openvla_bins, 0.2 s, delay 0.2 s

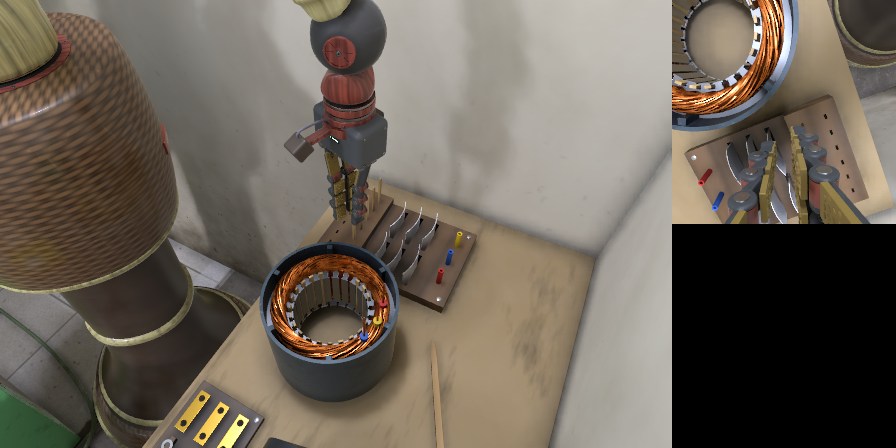R 24 -23 692, 4 65 76, -65 -56 51, 13. Camera 684, -4 -65 -76

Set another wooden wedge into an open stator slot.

129 133 143 127 121 119 25
